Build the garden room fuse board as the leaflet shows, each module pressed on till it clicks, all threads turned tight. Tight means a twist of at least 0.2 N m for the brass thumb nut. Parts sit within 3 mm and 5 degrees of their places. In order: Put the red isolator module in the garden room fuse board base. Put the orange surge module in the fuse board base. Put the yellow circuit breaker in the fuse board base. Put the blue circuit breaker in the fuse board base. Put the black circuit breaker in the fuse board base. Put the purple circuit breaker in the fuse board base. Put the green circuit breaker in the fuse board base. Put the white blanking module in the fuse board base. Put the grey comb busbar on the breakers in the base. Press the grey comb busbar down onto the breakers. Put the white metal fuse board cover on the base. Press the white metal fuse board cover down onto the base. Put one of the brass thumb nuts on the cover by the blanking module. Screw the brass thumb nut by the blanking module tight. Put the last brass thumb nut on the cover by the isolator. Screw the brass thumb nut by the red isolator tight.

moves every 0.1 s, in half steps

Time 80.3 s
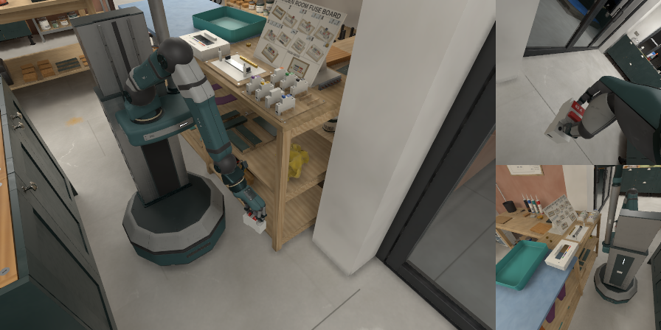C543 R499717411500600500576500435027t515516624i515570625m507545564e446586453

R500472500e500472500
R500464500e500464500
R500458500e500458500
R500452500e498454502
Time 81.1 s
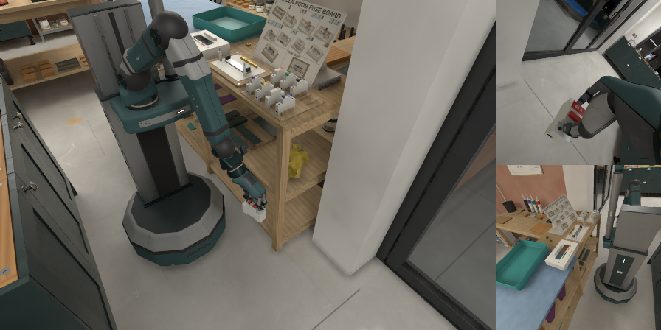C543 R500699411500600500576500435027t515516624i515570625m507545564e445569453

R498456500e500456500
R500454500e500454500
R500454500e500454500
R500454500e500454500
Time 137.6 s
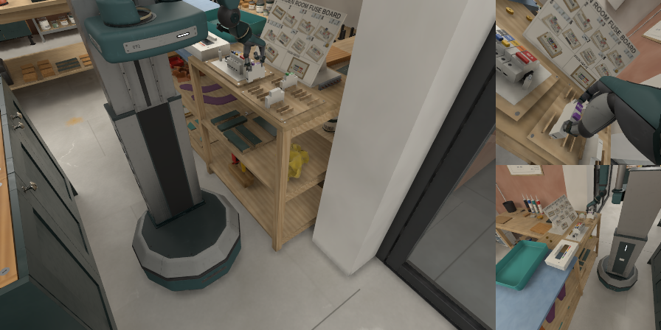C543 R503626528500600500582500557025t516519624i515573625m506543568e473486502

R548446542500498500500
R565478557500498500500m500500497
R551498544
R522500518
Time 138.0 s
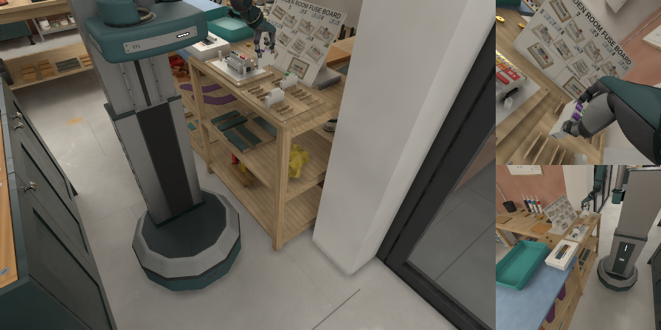C543 R513619536500600500582500558025t516519624i515573625m506543565e470482501

Rm500501498
hold
hold
hold
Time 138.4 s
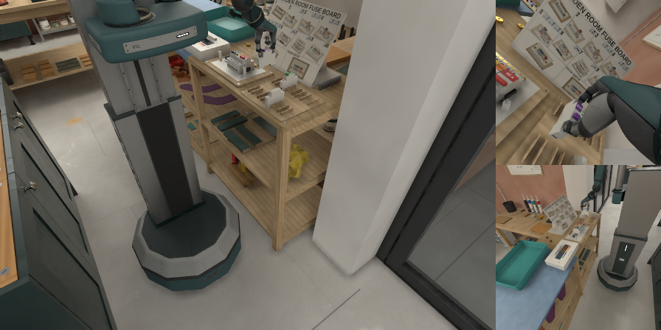C543 R514619537500600500582500558025t516519624i515573625m506544563e470482502

hold
hold
R500500500
hold
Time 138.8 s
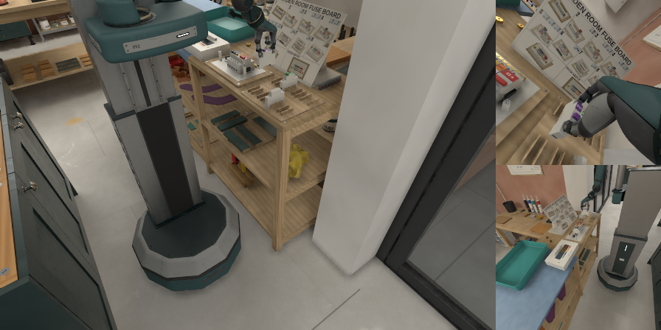C543 R514619537500600500582500558025t516519624i515573625m506544563e470482502

hold
hold
B497500500
B489500500
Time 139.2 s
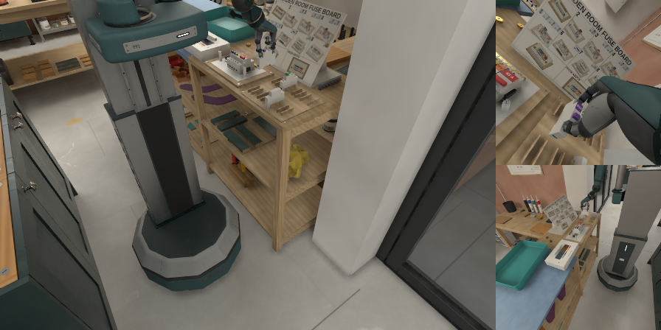C543 R514619537500600500582500558025t516519624i515573625m506544563e470483502

B476500500
B463500500
B452500500
B444500500
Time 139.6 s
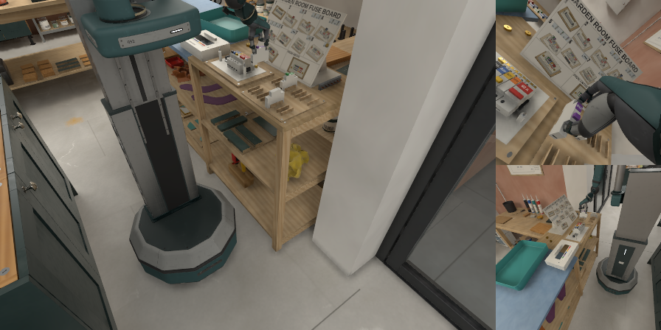C543 R506619549500600500582500558025t516519624i515573625m506544563e462483513

B437500501
B433500501
B432500500
B434500500
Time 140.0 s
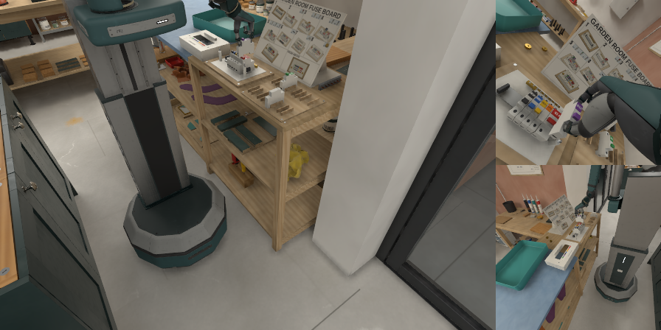C543 R493619568500600500581500558025t516519624i515573625m506544563e447483535

B439500500
B446500500
B456500500
B467500501
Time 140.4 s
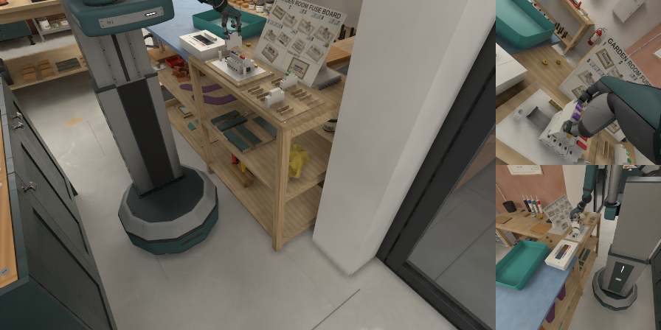C543 R478619590500600500581500558025t516519624i515573625m506544563e434483554

B480500501
hold
hold
hold
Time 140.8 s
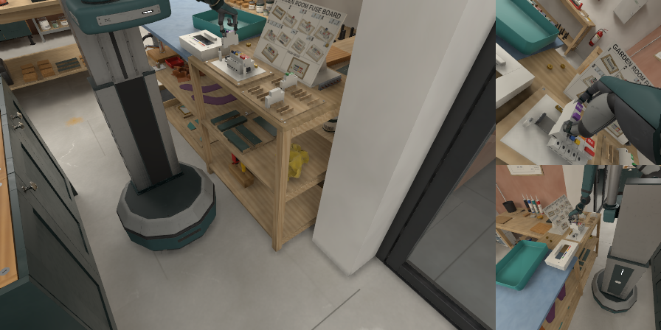C543 R475619594500600500581500558025t516519624i515573625m506544563e431483558

hold
hold
R504520491500502500500
R511542480500504500500
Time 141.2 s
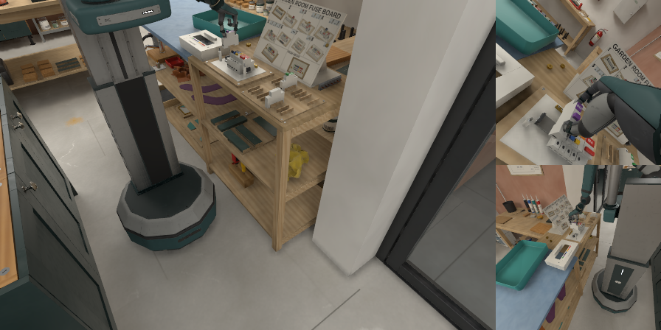C543 R475620593500600500582500558025t516519624i515573625m506544563e432484558

R511552482500504500500
R506548491
R503544493500502500500
R501538496
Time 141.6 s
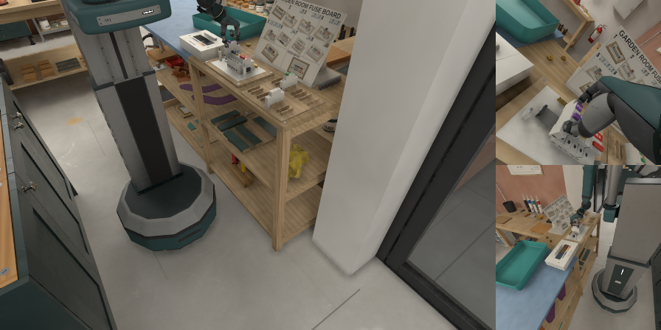C543 R477630591500600500583500556025t516519624i515573625m506544563e438492560

R502536498
R500534500
R500528500
R498524498
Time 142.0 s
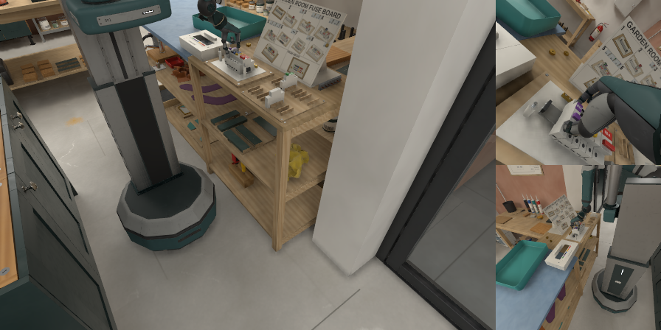C543 R477638591500600500583500556025t515519624i515573625m506544563e441498562

R500520498
R500522498
R500520498
hold
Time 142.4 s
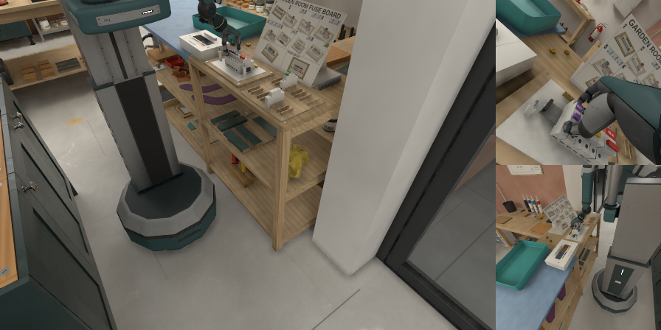C543 R477640591500600500583499556026t515518624i515572625m506544563e442500563

hold
R498506498t501508499i501492499
R498500498t500499500i500499500
R500498498t500498500i500502500
R500494498t500496500i500504500
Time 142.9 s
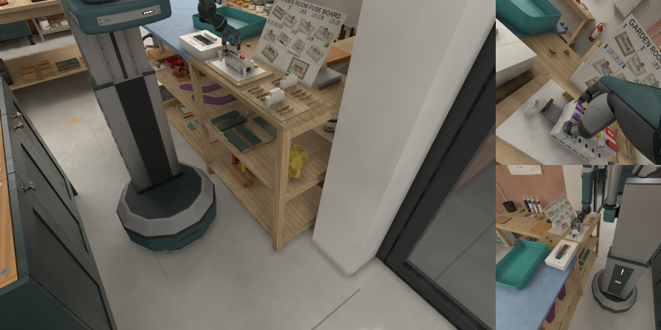C543 R477639591500600500583500556028t515516624i515574625m506544563e442500563

R500482498t500492500i500509500m500499503
R502468502t500494500i500509500m500500506
R515460514t500497500i500506500m500498507
R532458529500498500500i500502500m500500506
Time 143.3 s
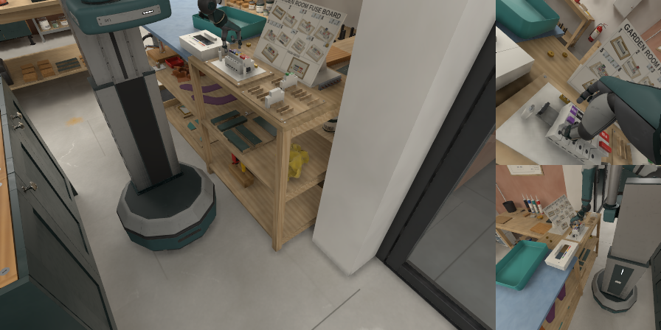C543 R478634592500600500583500556038t515510624i515583625m506544568e440495561

R553472547m500500505
R565488557500498500500m500501504
R546500540
hold
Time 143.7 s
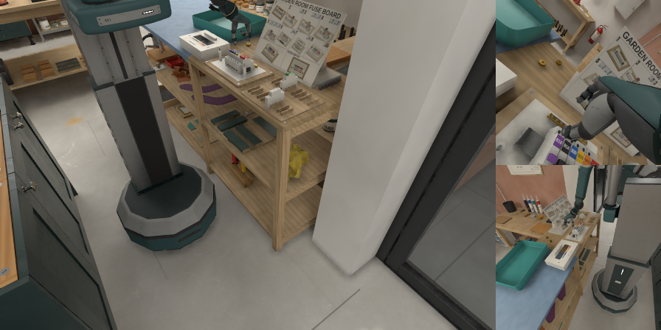C543 R489631601500600500582501557038t515511624i515583625m506544573e440496562

hold
hold
hold
hold
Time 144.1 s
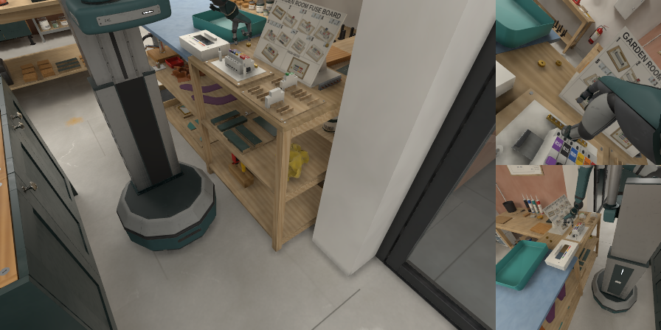C543 R489630601500600500582500557038t515511624i515583625m506544574e440496562

B502500500
B510500500
B521500500
B533500500
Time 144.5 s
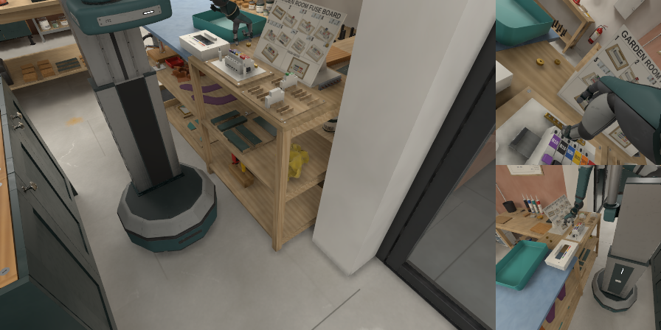C543 R490630600500600500582500557038t515511624i515583625m506544574e442496559

B543500500
B552500500
B560500499
B566500499
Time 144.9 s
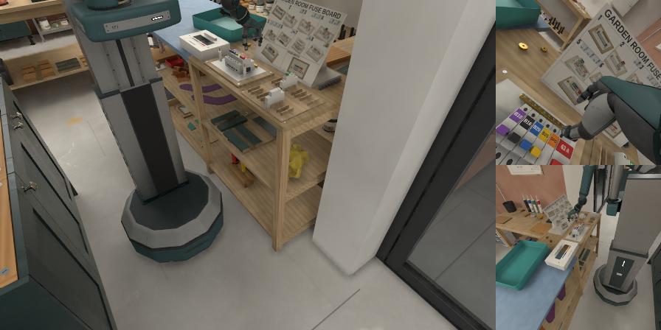C543 R503630581500600500582500557038t515511624i515583625m506544574e454496543

B569500500
B571500500
B570500500
B568500500
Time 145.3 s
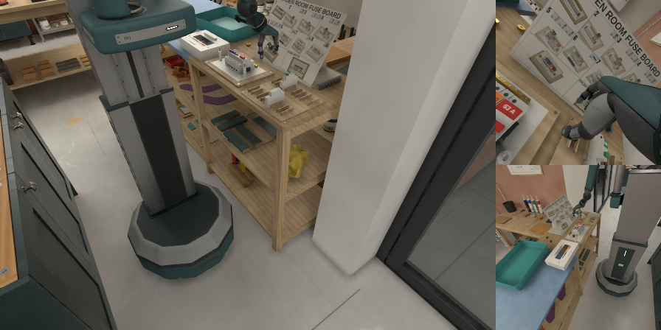C543 R519630557500600500582500557038t515511624i515583625m506544574e470496519

B563500500
B558500500
B549500499
B540500500
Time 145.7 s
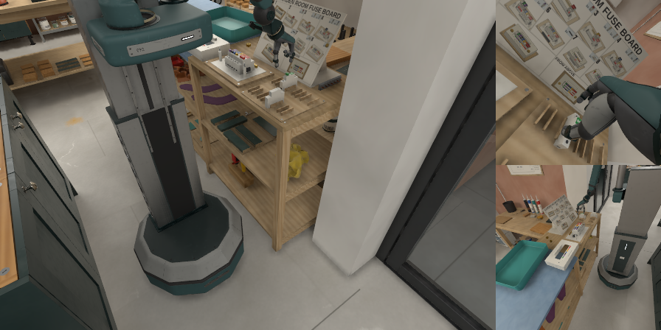C543 R532631539500600500582500557038t515511624i515583625m506544574e484496499

B529500500
B518500500
hold
hold
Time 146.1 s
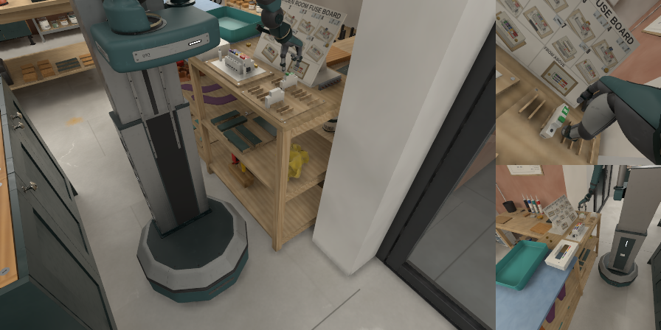C543 R538631530500600500582500557038t515511624i515583625m506544574e489496492

hold
hold
hold
R497526505
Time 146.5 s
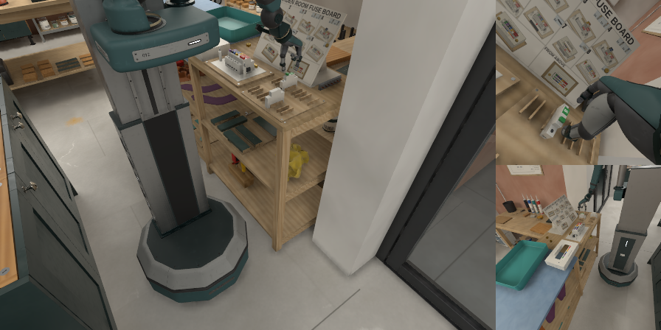C543 R538630531500600500582500557038t515511624i515583625m506544574e489496492

R494550509500498500500t500505500i500495500
R496556509
R498544502i500495500
R498526500t500504500i500495500
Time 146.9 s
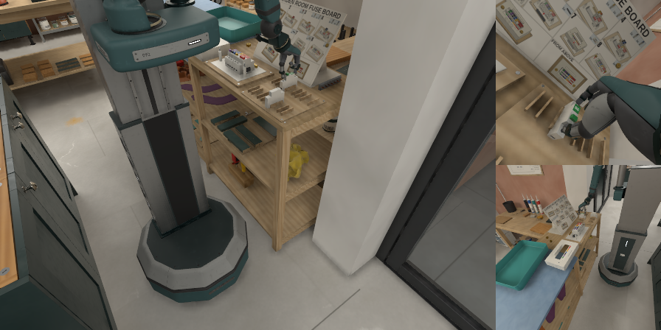C543 R537640532500600500582500557032t515515624i515579625m506544574e491505495

Ri500495500
Rt500503500i500495500
R500500498t500504500i500495500
Rt500502500i500497499
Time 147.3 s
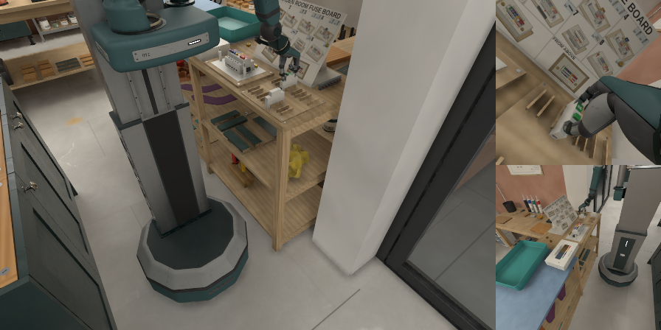C543 R537642532500600500582500557027t515517624i515575626m506544574e492506496

Rt501507499i501492498m500500498
Rt501513498i501486497m500500497
Rt501515497i501485497
Rt501516497i502484497m500500497
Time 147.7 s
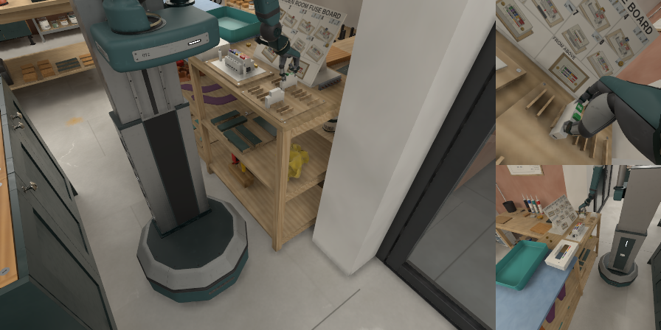C543 R537642532500600500582500557025t515518624i515573625m506544571e492506495

Rm500500497
Rm500500497
Rm500500497
hold
Rm500500497
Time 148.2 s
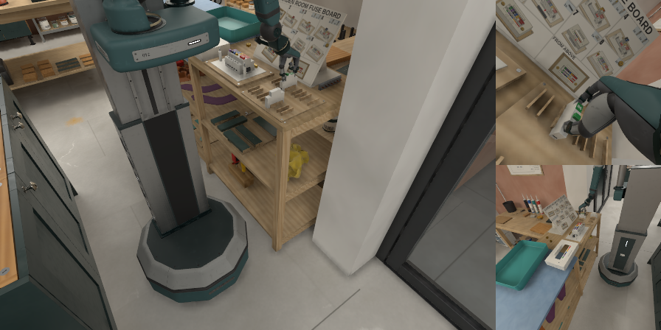C543 R537642532500600500582500557025t515519624i516573625m506544567e492506495

R498492500
R498482500m500500497
R500456500
R500420500
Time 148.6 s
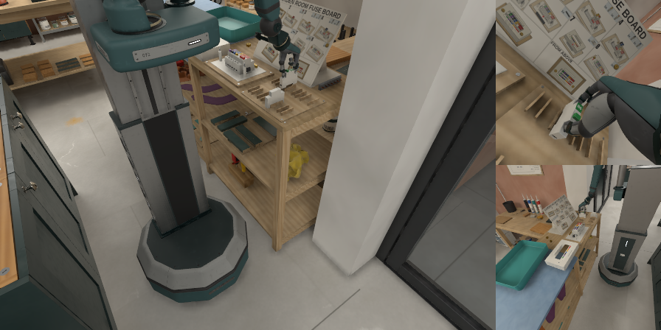C543 R537638532500600500582500557025t515518624i516573625m506544564e490502495

R493400495m500501499
R477404486
R454430470
R428466452
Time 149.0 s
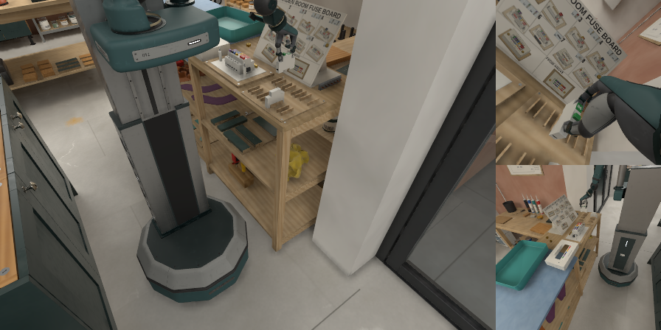C543 R532620529500600500582500557026t515519624i516573625m506545563e482486489

R431492454498498500500
R461500475
hold
hold
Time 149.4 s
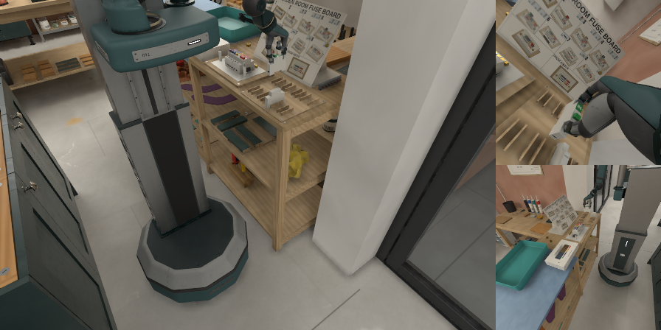C543 R523619523500600500581500558026t515518624i516573625m506545563e480482487

hold
B498500500
B490500500
B479500500
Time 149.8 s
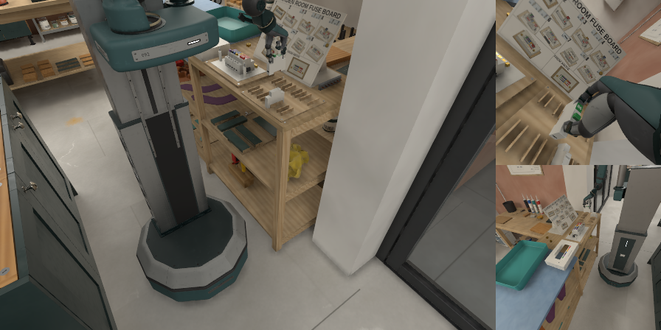C543 R522619525500600500581500558026t515518624i516573625m506545563e479482489

B468500500
B458500501
B448500501
B441500501
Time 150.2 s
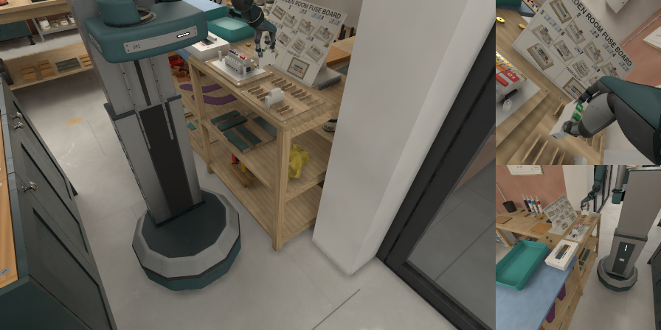C543 R512619540500600500581500558026t515518624i516573625m506545563e470482502

B435500501
B431500501
B429500501
B429500501
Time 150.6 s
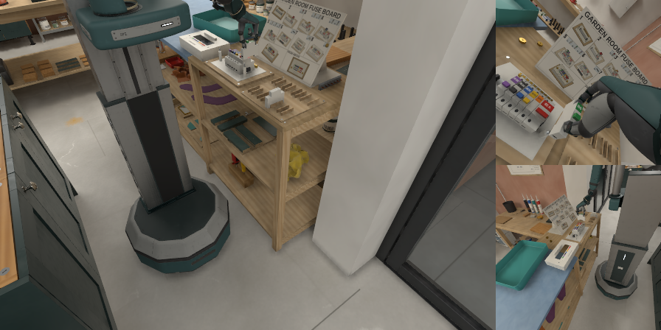C543 R495619564500600500581500559026t515518624i516573625m506545563e454482525

B431500501
B434500501
B440500501
B448500501
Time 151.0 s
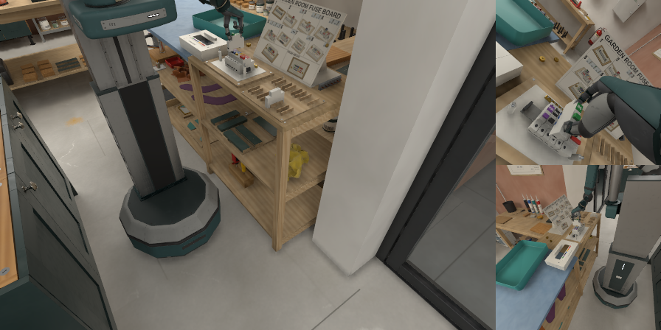C543 R480619586500600500581500559026t515518624i516573625m506545563e438482547

B456500500
B466500500
B477500500
B489500500
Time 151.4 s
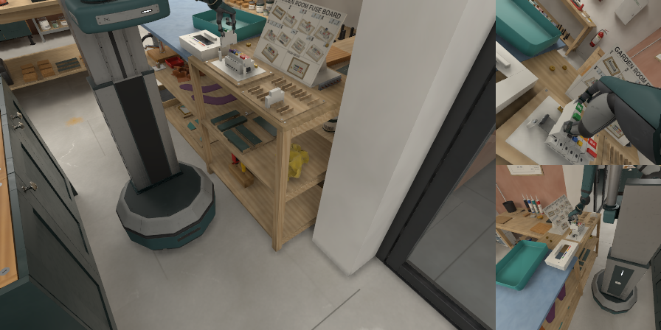C543 R473619596500600499581500559026t515518624i516573625m506545563e430482560

hold
hold
hold
hold
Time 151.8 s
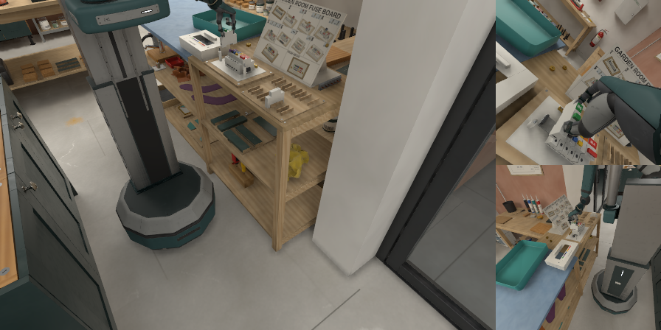C543 R472619596500600500581500559026t515518624i516573625m506545563e429482560

hold
hold
R505524495500502500500
R509548492500504500500
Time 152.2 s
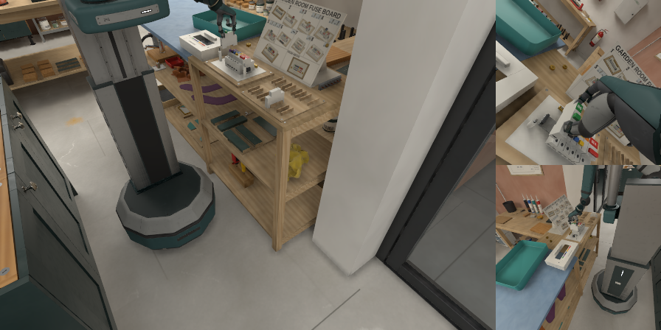C543 R473622595500600500581500558026t515518624i516573625m506545563e430483561

R509556492
R507548493
R503542493500502500500
R501538496
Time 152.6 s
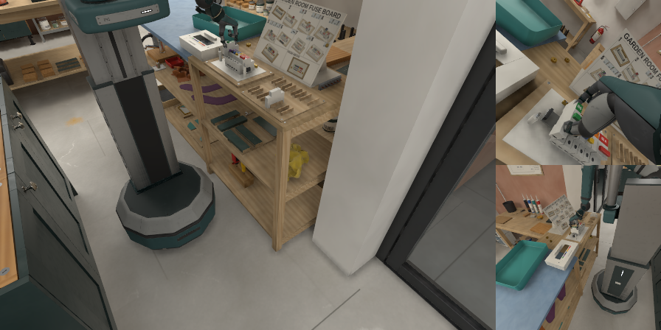C543 R474631594500600500582500557026t515519624i516573625m506545563e436492563

R500536498
R500532500
R500526500
R498524498
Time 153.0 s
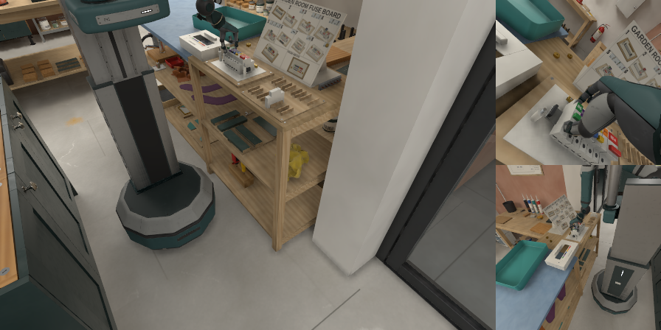C543 R474638594499600500582501557026t515518624i516573625m506545563e439498565

R500520498t502516497i501485497
R500522498
R500520498500500500500
hold
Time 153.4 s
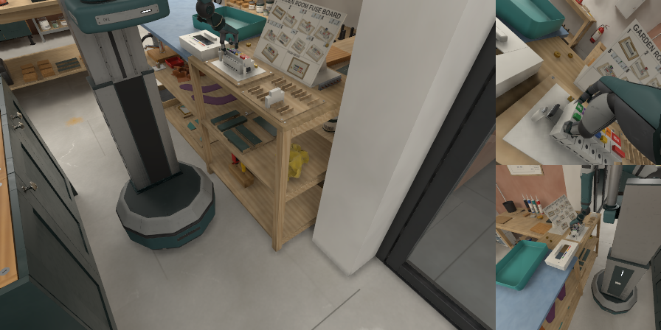C543 R474640595500600500582500557026t515518624i515572625m506545563e440500566

hold
R500506498t501512498i501489498
R500500498t500504500i500496500
R500498498t500499500i500501500
R500494498t500497500i500503500
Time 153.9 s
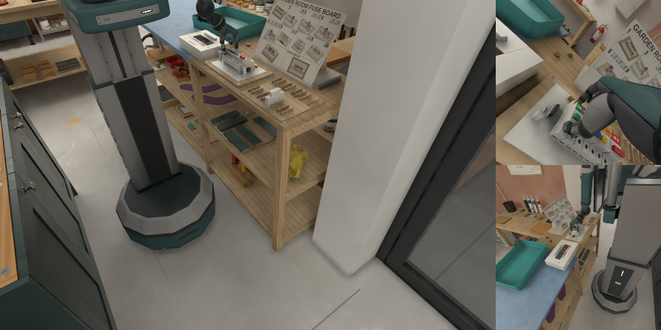C543 R474639595500600500582500557027t515517624i515573625m506545563e439500566

R500482498t500495500i500505500
R497470496t500492500i500509500m500499505
R483460487t500495500m500498507
R465458476t500498500i500504500m500499508
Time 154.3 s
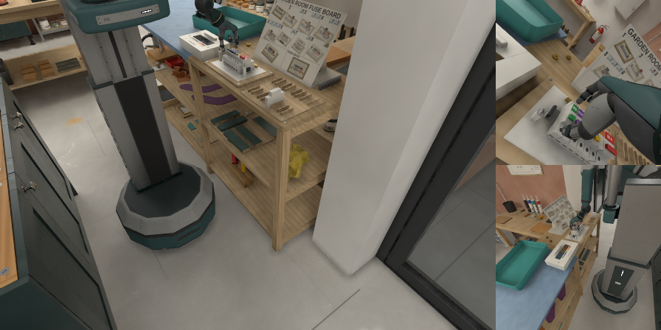C543 R473634593500600500582500557037t515511624i515582625m506544567e437495564

R444472461i500501500m500500506
R433488455m500501504
R452498468m500500503
R481500487
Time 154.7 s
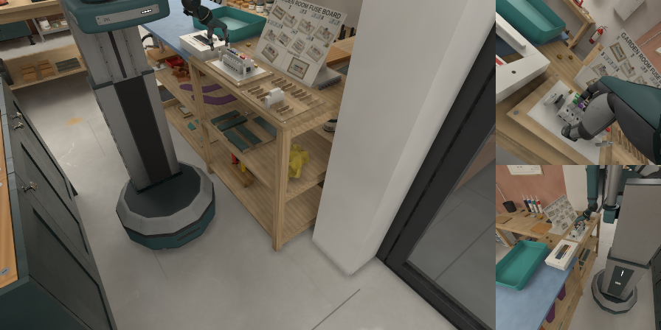C543 R463630586500600500582500557038t515511624i515583625m506544573e435490562

hold
R500502500
hold
hold
hold
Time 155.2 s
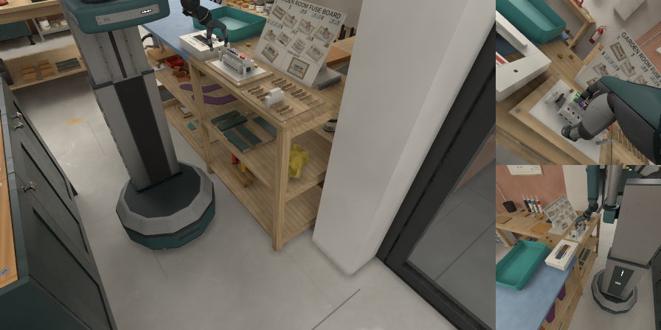C543 R462630586500600500582500557038t515511624i515583625m506543574e435490562

hold
R498500500
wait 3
B502500500
R500500500 B509500500
B518500500
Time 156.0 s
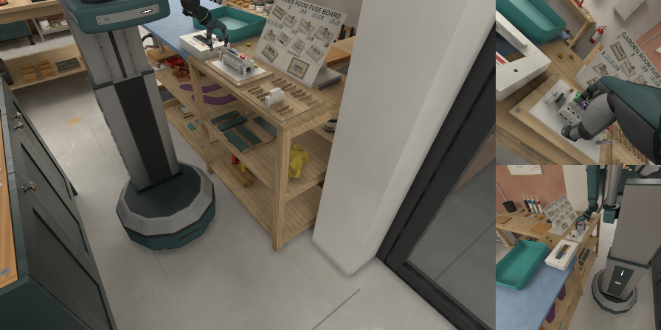C543 R462630585500600500582500557038t515511624i515583625m506543574e435490561

B529500500
B538500500
B547500500
B554500500
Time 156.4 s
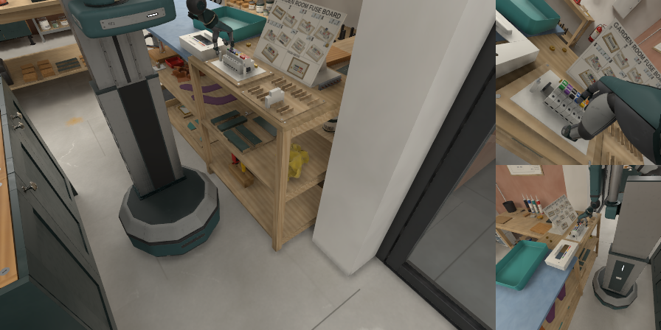C543 R469631575500600500582500557038t515511624i515583625m506543574e444490550

B561500500
B566500500
B570500500
B572500500
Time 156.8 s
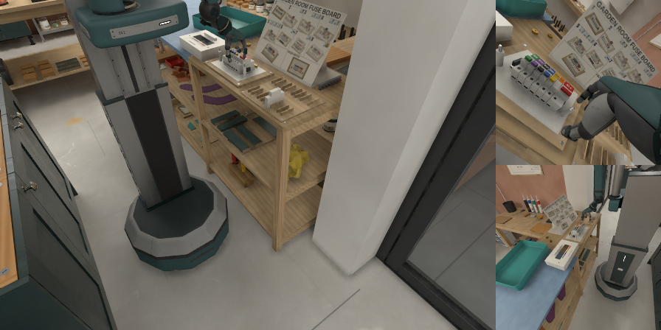C543 R486631551500600500582500557038t515511624i515583625m506543574e459490528

B573500500
B572500500
B570500500
B566500500
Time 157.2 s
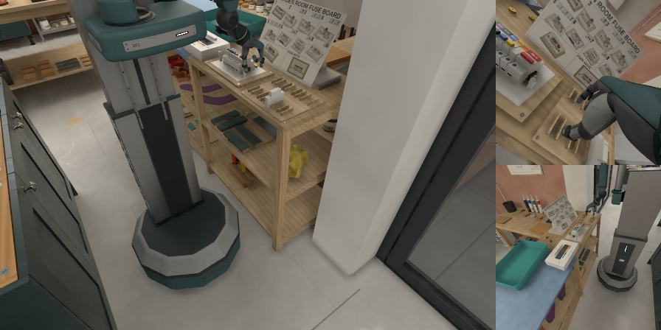C543 R503631527500600500582500557038t515511624i515583625m506543574e476490504

B561500500
B555500500
B547500500
B539500500
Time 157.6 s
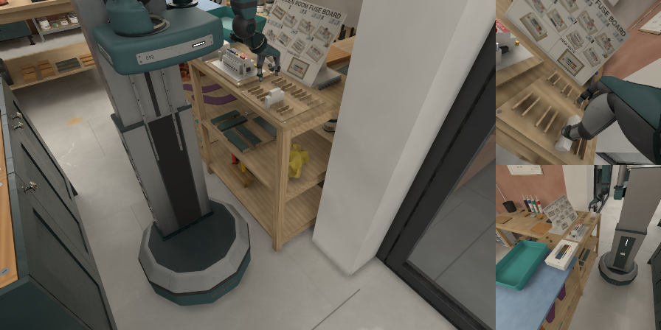C543 R516631508500600500582500557038t515511624i515583625m506543574e489490485

B529500500
B519500500
B509500500
hold
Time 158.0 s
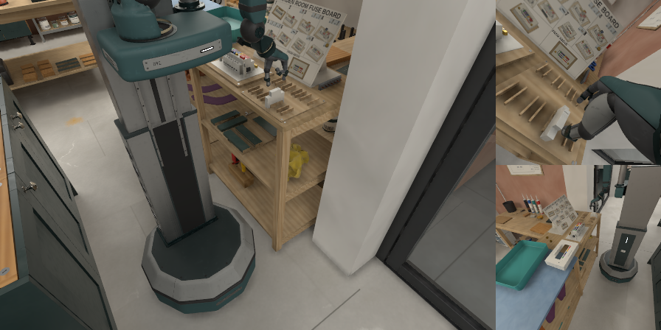C543 R521631501500600500582500557038t515511624i515583625m506543574e495490478

hold
hold
hold
R496526501
